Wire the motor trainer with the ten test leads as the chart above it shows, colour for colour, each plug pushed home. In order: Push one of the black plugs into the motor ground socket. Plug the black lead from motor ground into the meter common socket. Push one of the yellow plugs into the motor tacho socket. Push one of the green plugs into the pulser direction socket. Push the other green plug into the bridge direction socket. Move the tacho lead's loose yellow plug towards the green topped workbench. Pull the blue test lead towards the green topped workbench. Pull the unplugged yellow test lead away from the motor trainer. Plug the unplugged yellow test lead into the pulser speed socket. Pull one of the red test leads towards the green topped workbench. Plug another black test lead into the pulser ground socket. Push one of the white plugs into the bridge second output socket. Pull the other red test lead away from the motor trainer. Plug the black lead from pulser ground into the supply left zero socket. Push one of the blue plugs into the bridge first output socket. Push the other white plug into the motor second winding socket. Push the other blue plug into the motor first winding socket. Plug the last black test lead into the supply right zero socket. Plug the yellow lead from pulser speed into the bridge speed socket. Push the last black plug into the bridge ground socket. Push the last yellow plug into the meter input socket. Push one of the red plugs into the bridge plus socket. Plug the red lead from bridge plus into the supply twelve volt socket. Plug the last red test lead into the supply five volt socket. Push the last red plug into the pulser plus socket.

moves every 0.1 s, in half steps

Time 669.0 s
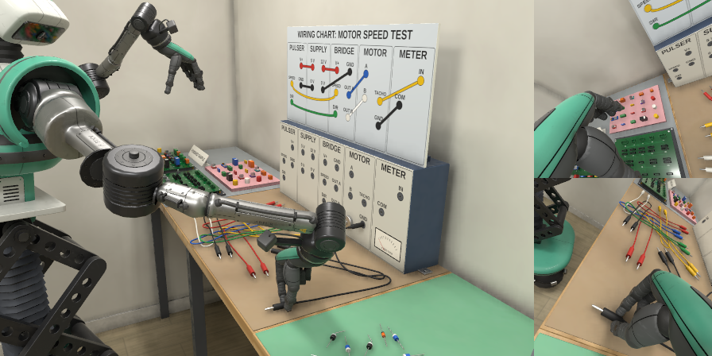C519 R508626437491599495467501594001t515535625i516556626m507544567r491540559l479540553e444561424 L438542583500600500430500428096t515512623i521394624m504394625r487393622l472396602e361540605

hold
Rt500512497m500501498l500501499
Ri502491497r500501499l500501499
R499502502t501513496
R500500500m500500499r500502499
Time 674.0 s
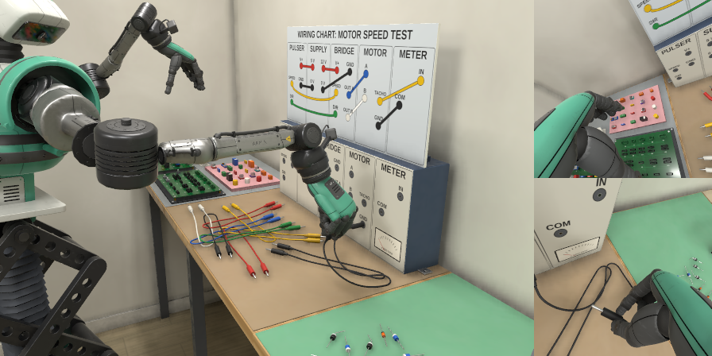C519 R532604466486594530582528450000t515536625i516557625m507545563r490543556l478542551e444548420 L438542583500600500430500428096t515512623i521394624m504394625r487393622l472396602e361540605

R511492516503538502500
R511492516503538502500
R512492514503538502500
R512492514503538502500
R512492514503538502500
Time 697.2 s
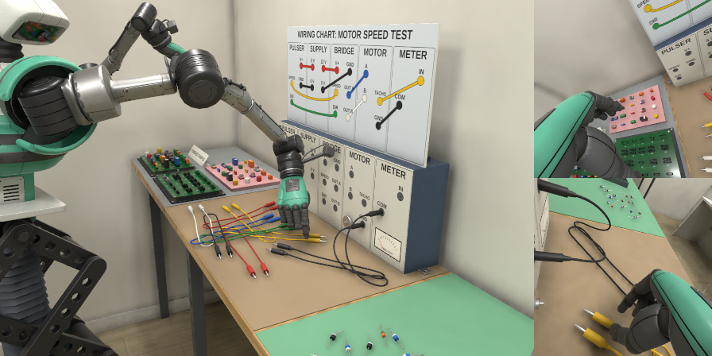C519 R522622508520598499490501401008t515531624i515563625m506543574r490540566l479539560e463527488 L438542583500600500430500428096t515512623i521394624m504394625r487393622l472396602e361540605

hold
hold
R486476492500494500500e501474470
R472454481500488500500e502450443 Le500502500
R460448458502484501500
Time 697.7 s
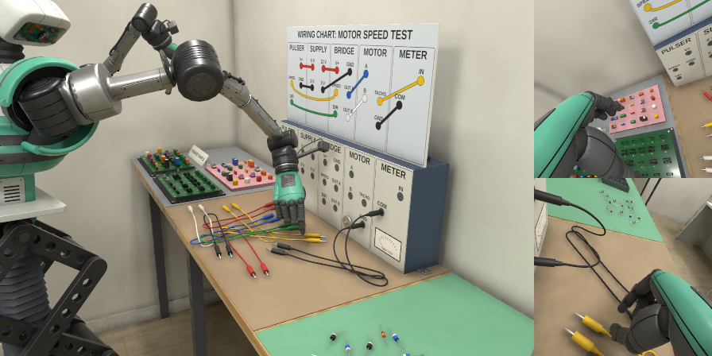C519 R520618506520598499494501400008t515531624i515563625m506543574r490540566l479539560e463522482 L438543583500600500430500428096t515512623i521394624m504394625r487393622l472396602e361540605

R455454436502482501500
R451466415499480502500
R451470410499480502500
R453476414499482502500
R457478423499482502500e467476408
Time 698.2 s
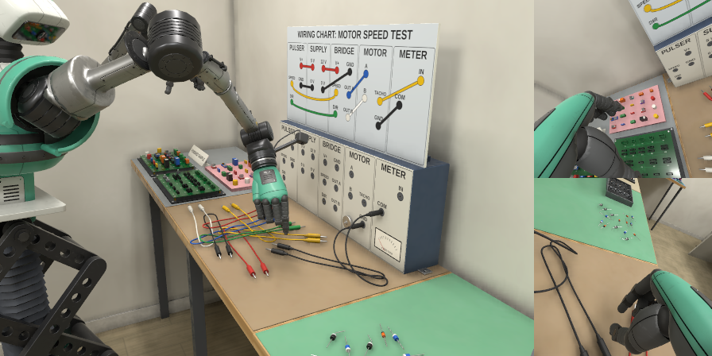C519 R508608486520598503510501401008t515531624i515563625m506543574r490540566l479539560e458509455 L438542583500600500430500428096t515512623i521394624m504394625r487393622l472396602e361540605

R465482435499484502500e466478428
R472484449499488502500e470482445
R483490469497494501500e482492471
hold
hold
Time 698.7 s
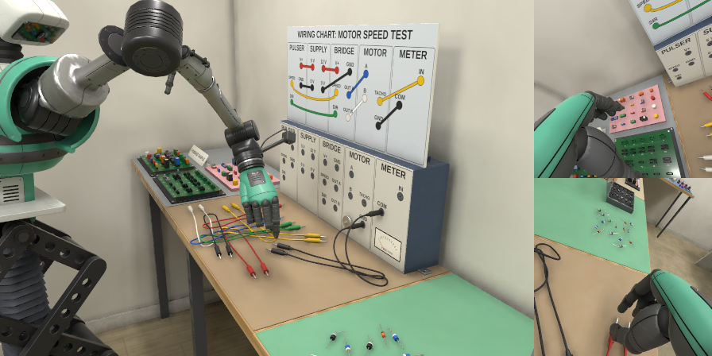C519 R502605475519598504519500402008t515531624i515563625m506543574r490540566l479539560e452506443 L438542583500600500430500428096t515512623i521394624m504394625r487393622l472396602e361540605

hold
hold
R500498496
R504496489501504498500
R510494480501508498500e497510482
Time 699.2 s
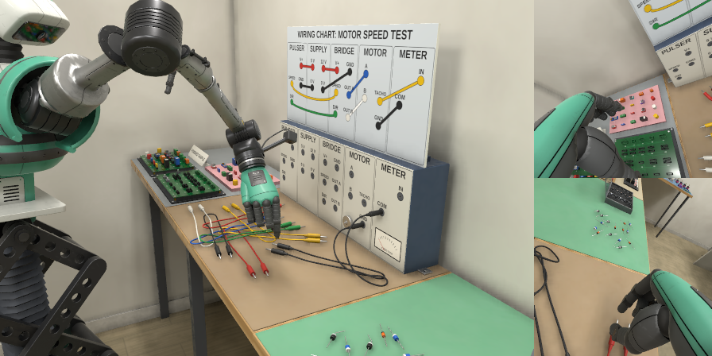C519 R503604474520598504517500402008t515531624i515563625m506543574r490540566l479539560e452506443 L438542583500600500430500428096t515512623i521394624m504394625r487393622l472396602e361540605

R515492471502512497500e494516471
R517492464502514497500e490522462
R516494454502516497500e488528458
R515498451502518497500e487536452
R513504452504520498500e487544452
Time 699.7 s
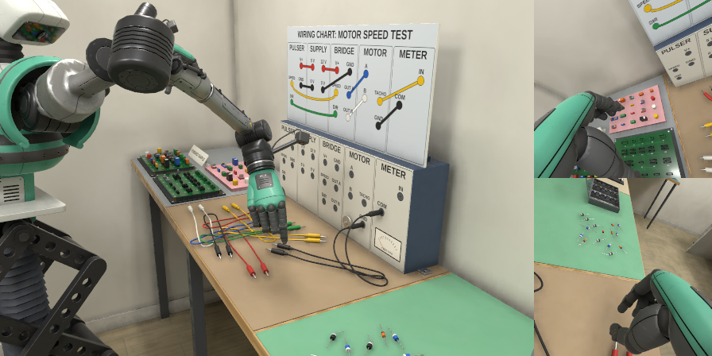C519 R507603463523597503503502400008t515531624i515563625m506543574r490540566l479539560e449512433 L438542583500600500430500428096t515512623i521394624m504394625r487393622l472396602e361540605

R508514456504520498500e488556453
R504522465504520500500e491566460
R501530479505518503500e497574470
R497538493503514507500e501582479
R497540512503510507500e505582491
